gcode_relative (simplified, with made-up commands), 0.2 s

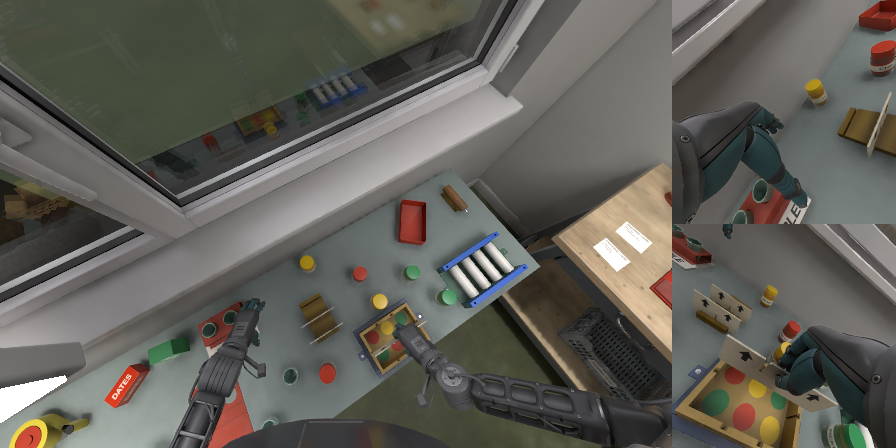R 156 -205 927, 2 3 -100, 86 51 3, 0, tips 15 40 124, 24 54 125, 6 54 125, -10 43 56. L 201 240 953, 0 0 -100, -100 0 0, 96, tips 15 12 123, 21 -106 124, 4 -106 125, -13 -107 122. Base. Head 0 69. Camera 216 0 1773, 36 0 -93, 0 -100 0

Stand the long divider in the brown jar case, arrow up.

T1 G91 G1 X-1.4 Y-2.9 Z-9.5
